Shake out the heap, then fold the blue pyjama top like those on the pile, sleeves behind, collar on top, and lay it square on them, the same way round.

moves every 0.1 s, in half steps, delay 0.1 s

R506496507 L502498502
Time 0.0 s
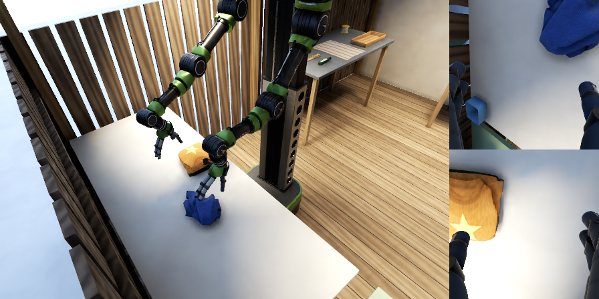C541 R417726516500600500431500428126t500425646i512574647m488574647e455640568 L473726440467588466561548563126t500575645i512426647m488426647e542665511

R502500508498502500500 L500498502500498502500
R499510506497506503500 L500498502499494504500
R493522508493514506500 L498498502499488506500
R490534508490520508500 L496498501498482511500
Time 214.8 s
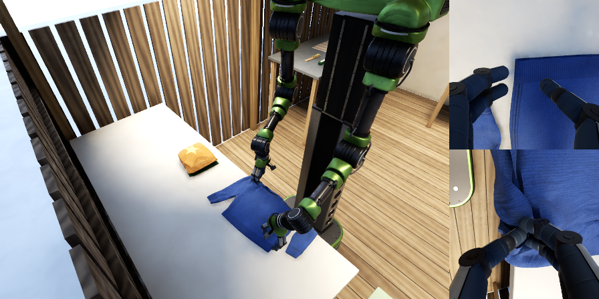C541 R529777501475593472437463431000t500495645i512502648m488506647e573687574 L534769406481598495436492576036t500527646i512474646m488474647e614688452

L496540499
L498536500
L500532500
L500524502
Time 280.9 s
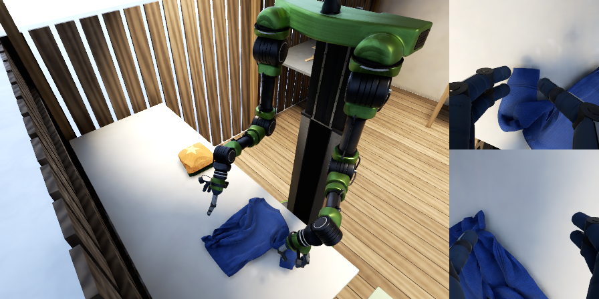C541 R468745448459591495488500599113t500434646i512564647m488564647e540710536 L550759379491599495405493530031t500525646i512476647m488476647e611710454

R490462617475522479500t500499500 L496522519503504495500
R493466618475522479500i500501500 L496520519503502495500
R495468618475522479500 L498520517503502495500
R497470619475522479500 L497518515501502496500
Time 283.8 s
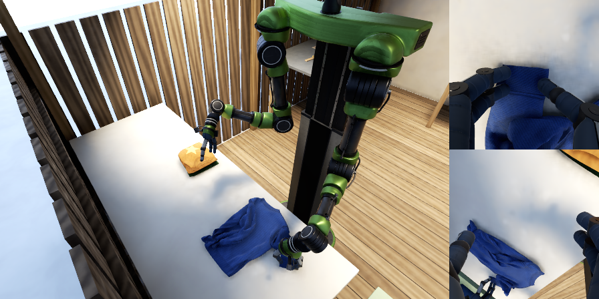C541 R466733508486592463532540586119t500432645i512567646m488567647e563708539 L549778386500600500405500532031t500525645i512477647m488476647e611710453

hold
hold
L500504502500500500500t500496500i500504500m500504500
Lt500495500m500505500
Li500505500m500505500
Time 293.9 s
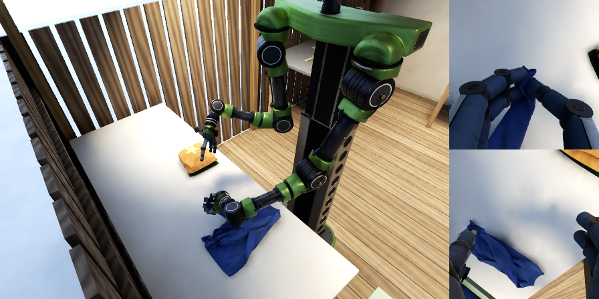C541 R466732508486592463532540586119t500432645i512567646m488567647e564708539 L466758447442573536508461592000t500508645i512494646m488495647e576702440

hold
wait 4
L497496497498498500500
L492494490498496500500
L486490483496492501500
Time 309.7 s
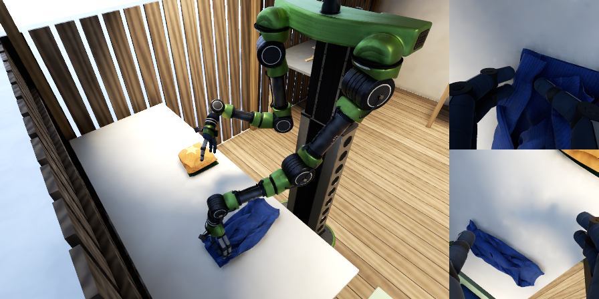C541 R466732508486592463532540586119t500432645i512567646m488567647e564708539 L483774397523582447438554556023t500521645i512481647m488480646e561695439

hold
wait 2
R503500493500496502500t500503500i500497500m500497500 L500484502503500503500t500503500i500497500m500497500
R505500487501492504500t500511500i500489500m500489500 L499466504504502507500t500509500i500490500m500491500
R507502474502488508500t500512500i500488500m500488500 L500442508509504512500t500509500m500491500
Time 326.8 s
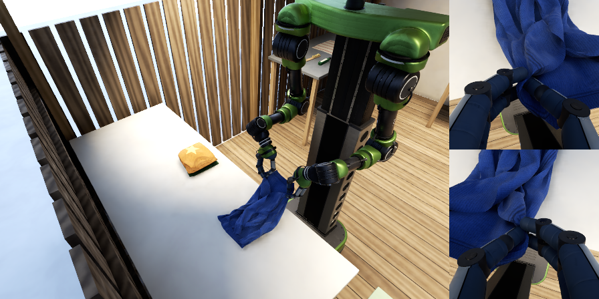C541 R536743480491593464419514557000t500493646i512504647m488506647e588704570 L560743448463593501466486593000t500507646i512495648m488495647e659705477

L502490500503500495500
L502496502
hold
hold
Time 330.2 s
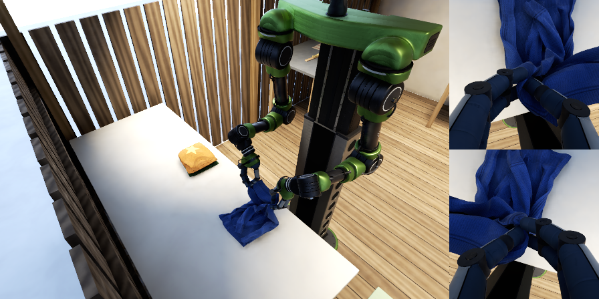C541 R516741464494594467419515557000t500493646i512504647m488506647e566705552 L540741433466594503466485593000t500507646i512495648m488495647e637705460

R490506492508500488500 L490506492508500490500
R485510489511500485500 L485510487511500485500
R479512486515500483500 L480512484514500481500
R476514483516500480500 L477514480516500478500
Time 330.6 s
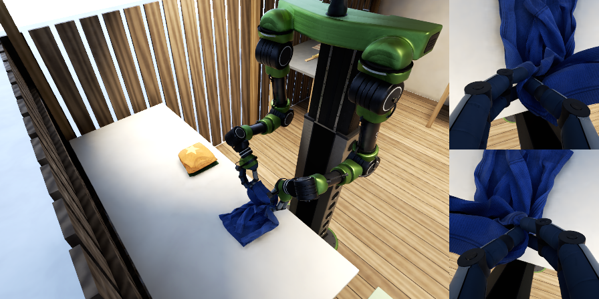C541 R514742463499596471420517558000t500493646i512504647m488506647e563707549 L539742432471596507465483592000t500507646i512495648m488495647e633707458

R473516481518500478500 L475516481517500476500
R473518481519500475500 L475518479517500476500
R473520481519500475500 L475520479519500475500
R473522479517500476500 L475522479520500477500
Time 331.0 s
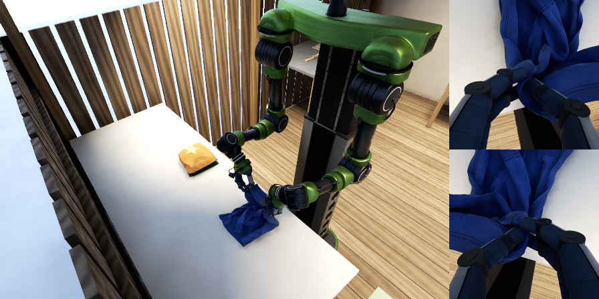C541 R510745460511597480423521560000t500493645i512504647m488506647e555709541 L535745429484597516463479590000t500507646i512495648m488495647e623709451

R473524479517500476500 L473524477518500478500
R471526478518500478500 L473526477518500478500
R471528478518500478500 L470528476517500476500
R468530476518500478500 L470530476517500476500
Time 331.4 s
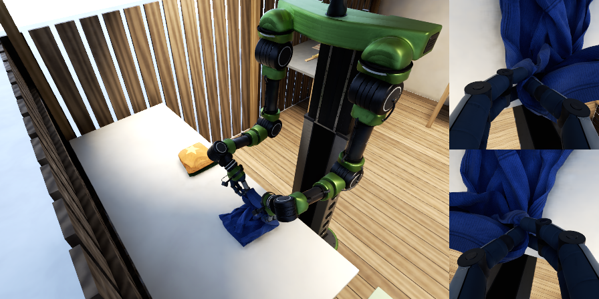C541 R506749457524597489426525562000t500493645i512504647m488506647e545710532 L531749425496597526460475588000t500507646i512495648m488495647e612710445

R468532476517500476500 L468532474517500476500
R468534476517500476500 L470534476518500478500
R469536478517500476500 L470534476518500478500
R471536480518500478500 L473536477518500478500
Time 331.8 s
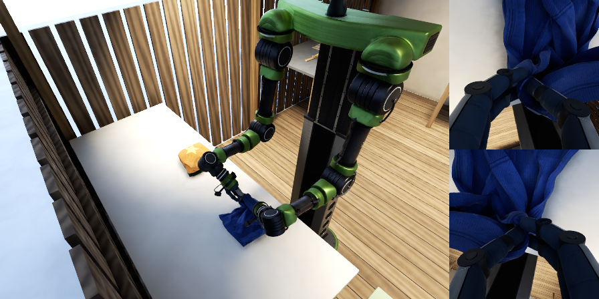C541 R501754454536593498429529565000t500493645i512504647m488506647e535709524 L526754421508593535456472585000t500507646i512495648m488495647e602709437

R473538481518500478500 L473538479517500476500
R475538481518500478500 L475538481517500476500
R478538482518500478500 L478538482516500478500
R480536484516500480500 L481534486514500481500
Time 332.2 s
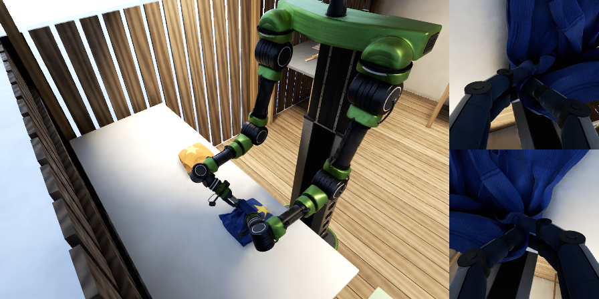C541 R497760450548588507433531567000t500493645i512504647m488506647e525706515 L522760418520588544452469583000t500507646i512495648m488495647e591706429

R483530489513500485500 L485530489511500485500
R488522492510500488500 L490522492510500488500
L495514495
R498506498
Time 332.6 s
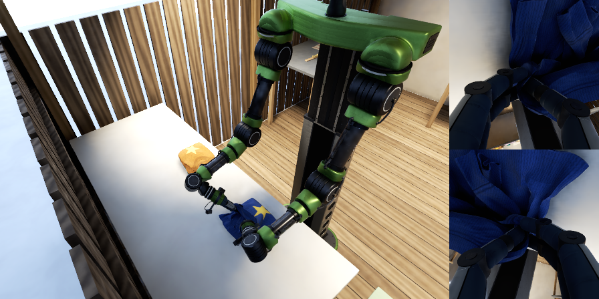C541 R495765449555582514436532570000t500493645i512504647m488505647e517702508 L520765416528582550450468580000t500507646i512495648m488495647e582702423

hold
hold
hold
hold
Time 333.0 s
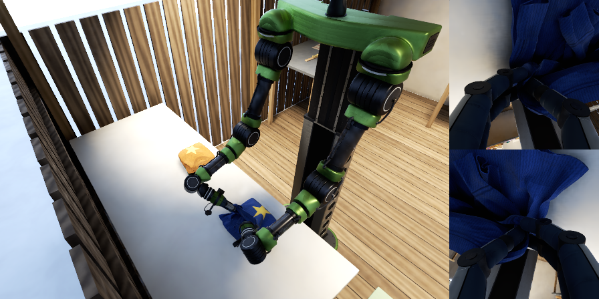C541 R494766448556582514436532570000t500493645i512504647m488505647e515701507 L519766416528582550450468580000t500507646i512495648m488495647e580701422

hold
R502498502
L503498503
R505498503
hold
L502498502
hold
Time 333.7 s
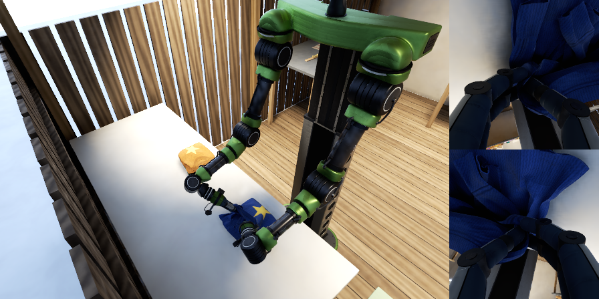C541 R495766449556582514436532570000t500493645i512504647m488505647e516701507 L519766416528582550450468580000t500507646i512495648m488495647e581701422

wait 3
R498502500502500500500 L500502500502500498500
R498506498503500497500 L498506498
R493512495505500495500 L495512495505500495500
R490516494507500492500 L490516494507500492500
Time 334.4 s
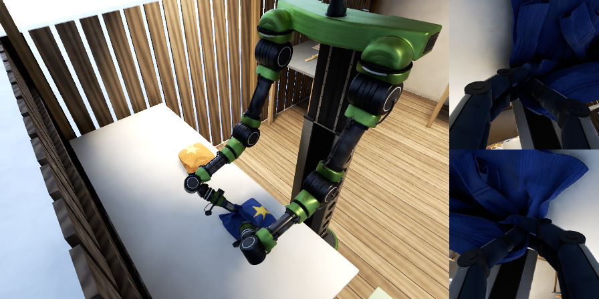C541 R494766448557581515436532570000t500493645i512504647m488505647e515701506 L519766416529581551449468580000t500507646i512495648m488495647e580700421

R488520492506500490500 L490518492508500490500
R488518492506500490500 L488518490506500490500
R490516494506500490500 L490516492506500490500
R493512495 L493512495
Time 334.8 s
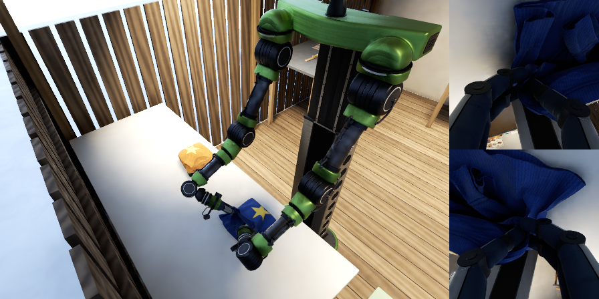C541 R493769447561577518438533571000t500493645i512504647m488505647e509697502 L517769415533577554448467579000t500507646i512495648m488495647e574696417

R496508499503500497500
L500502500
L502500502
hold
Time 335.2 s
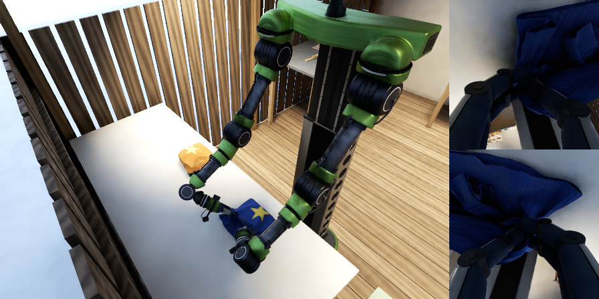C541 R492771447562576519438533572000t500493645i512504647m488505647e505693498 L517771414535576555447467578000t500507646i512495648m488495647e569693414

hold
R502498502
hold
Rt500522487i500483490m500482490 Lt500477486i500520488m500517491
Rt500508494i500495495m500494495 Lt500490494i500507494m500505496
Rt500493499i500509499m500508499 Lt500507498i500492497m500491499
Rt500487501i500513500m500513500 Lt500513500i500486499m500487500
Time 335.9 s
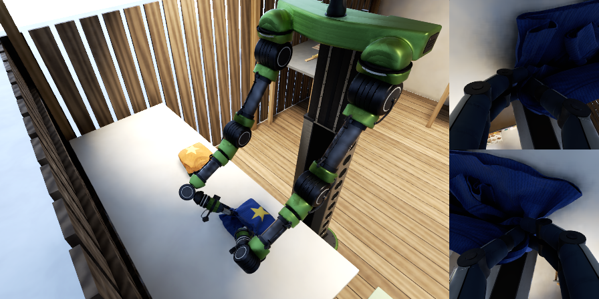C541 R492771447562576519438532572000t500493645i512505647m488506647e505693498 L517771414535576555447468578000t500507646i512495648m488495646e569693414

Rt500485502i500515501m500514501 Lt500515501i500485500m500486501
Rt500491502i500510501 Lt500509501i500490501m500491501
Rt500497500i500504500m500503500 Lt500503500i500497500m500497500
hold
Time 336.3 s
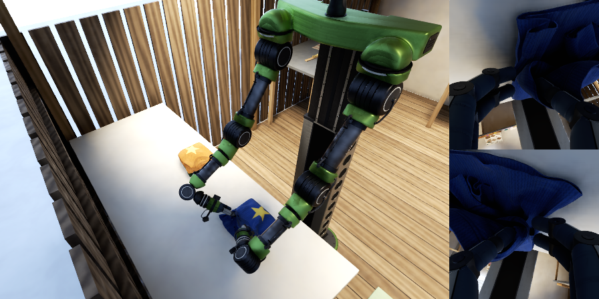C541 R492771447562576519438532572022t500480646i512518647m488519647e505693498 L517771414535576555447468578022t500520645i512481647m488481646e569693414

Ri500499500 Lt500499500m500501500
Rm500499500
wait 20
R498498500498500502500 L499498496498500502500
R491496498497500505500 L496496493497500505500
R482496494493500508500 L490496484493500508500
R476494491490500512500 L485494479490500512500
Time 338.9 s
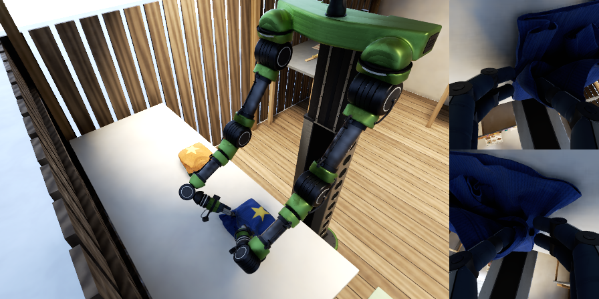C541 R491771446562576519438532572022t500480645i512518647m488519647e505693498 L516771413534576555447467578021t500520645i512481646m488482646e569693413

R469494488487500515500 L480494474489500515500
R466492487485500517500 L477492470487500517500
R462490486484500520500 L476490466486500519500
R458488487484500522500 L476488464484498522500
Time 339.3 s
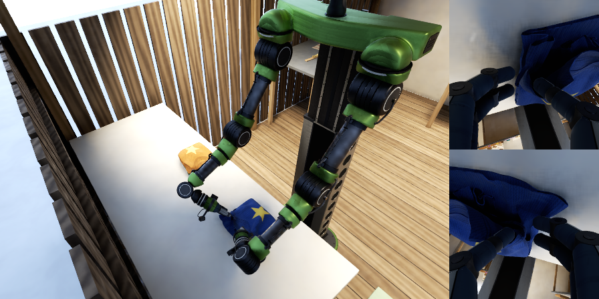C541 R486770444556581514436532570022t500480645i512518647m488519647e505694499 L513770410529581551449468580021t500520645i512481646m488482646e569693413

R456486487484500522500 L476486462482500522500
R456484487482500522500 L477484462482500522500
R465482491484502522500 L483482467482498522500
R475480497485504524500 L491480475482496522500
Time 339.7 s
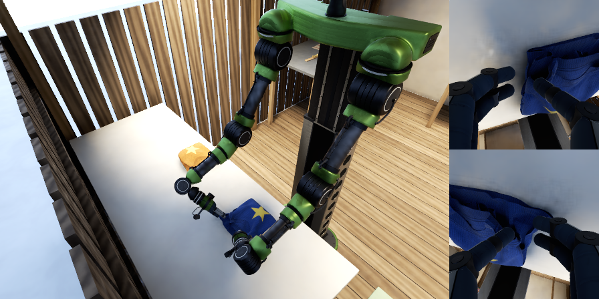C541 R479769442547588507432531567022t500480645i512518647m488519647e505695501 L509769403519588543453470583021t500520645i512481646m488482646e572694414

R484480503487508523500 L499480486482492520500
R491478508487510523500 L505478493479490519500
R498476509489514523500 L510476498479486517500
R500474510489514523500 L510474500479484517500
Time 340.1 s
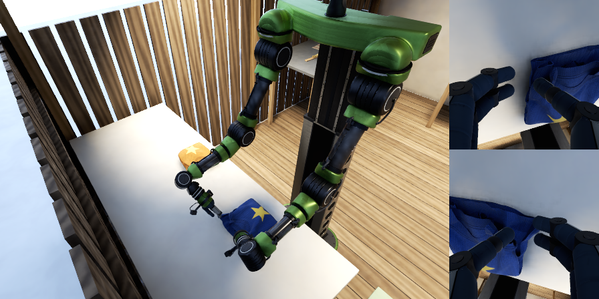C541 R475766441535594499431527567022t500480645i512518647m488519647e511699506 L507766400507593535453473584021t500520645i512481646m488482646e578699418

R500472510489516523500 L511472502481484516500
R502470510489516523500 L509472502481484516500
R502468510489516523500 L511470502481484516500
R504468509491516523500 L511468502481484516500
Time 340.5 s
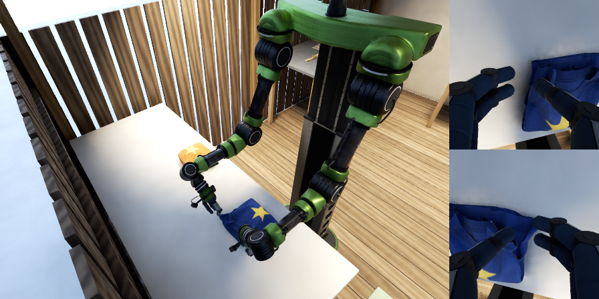C541 R475762442523597490433523571022t500480645i512518647m488519647e519704512 L508762399497597525449477583021t500520645i512481646m488482646e587704424

R506468511491514523500 L511468504481486514500
R508470509490514521500 L509470504483486514500
R508474509492512518500 L507474505486490511500
R508480507495510513500 L507480505490492508500
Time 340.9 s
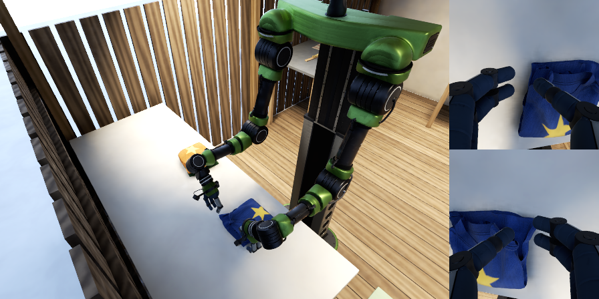C541 R475757444510598484437519575022t500480645i512518647m488519647e527707518 L510757399487598514444481581021t500520645i512481646m488482646e595707431

R505486505 L505486503493494506500
hold
hold
hold
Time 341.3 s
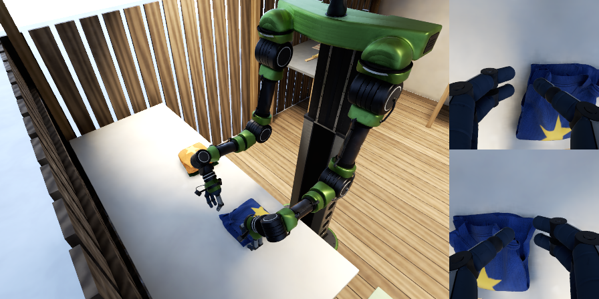C541 R476755444504598481439517577022t500480645i512518647m488519647e531708521 L510755400483598508441483579021t500520645i512481646m488482646e598708434

hold
R504500501t500492500i500509500m500509500 L503498505500504500500t500509500i500491500m500491500
R508500500502500500500t500483500i500517500m500517500 L502500510500508498500t500515500i500486500m500485500
R512500499504500499500t500481500i500519500m500519500 L501500514498512498500t500513500m500487500
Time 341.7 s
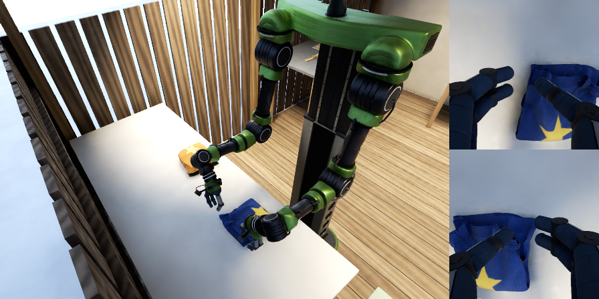C541 R476755444504598481439517577029t500476645i512522647m488522647e531708521 L510755400483598508442483579029t500524645i512477647m488478647e599708434

R514502499506500499500 L500502518497516497500
R518504500506500499500 L501504522497520497500
R521506502508500500500 L502506526497524495500
R525508503508500500500 L502508528495526495500
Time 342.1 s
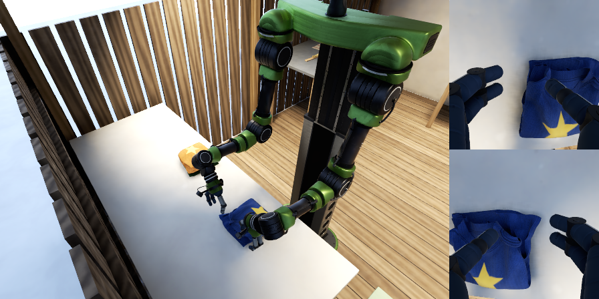C541 R478756444504599484439515578061t500460645i512538647m488538647e532708521 L510755402485599508449485584050t500534645i512467647m488467647e598708434

R525510503510500500500 L504510530495526495500
R527512502510500498500 L506512529495526495500
R525514503508500498500 L506514529497526495500
R527516502508500498500 L508516529497526495500
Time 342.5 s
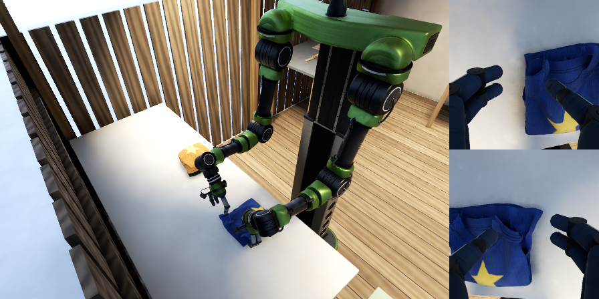C541 R482757445505599489439511579062t500460645i512538647m488539647e533708521 L511757407489599507460489591050t500534645i512467647m488467647e596708434

R528518504 L508518529497526497500
R528522506506500499500 L510522528497526497500
R530526508 L510526528498526498500
R531528510 L512528528500524500500
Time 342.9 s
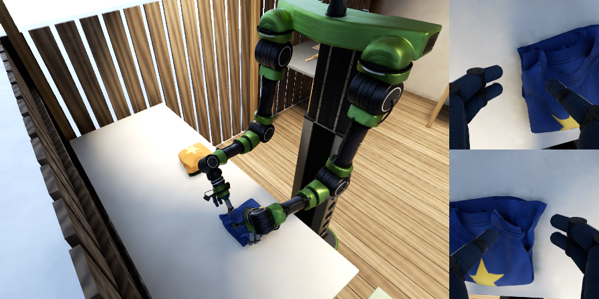C541 R486760445505600493439509579062t500460645i512538647m488539647e535709522 L512760411492599507473491596050t500534645i512467647m488467647e595707434

R529528510500500500500 L512528526500522500500
R524526509 L511526520500518500500
R518522506 L507520515500514500500
R513514503 L506514511
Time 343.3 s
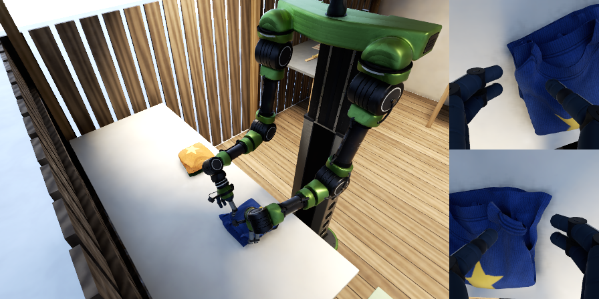C541 R490765446506600493439509579062t500460645i512538647m488539647e537709524 L513765415493599508485491598050t500534645i512467647m488467647e595707435

R507506503
hold
hold
hold
R500502500 L500502500
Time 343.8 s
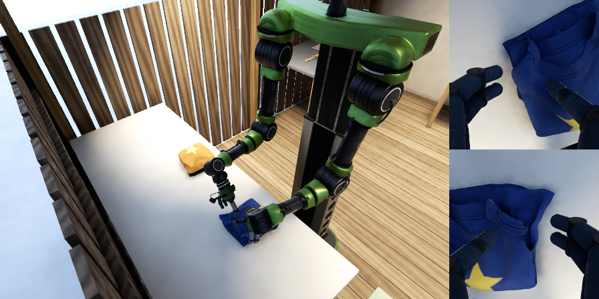C541 R491766447506600493439509579062t500460645i512538647m488539647e538709525 L514766416494599508487491599050t500534645i512467647m488467647e595708435

R500508500 L500508500
R498516498 L500514500
R498522498 L500522500
R496526499 L498526500
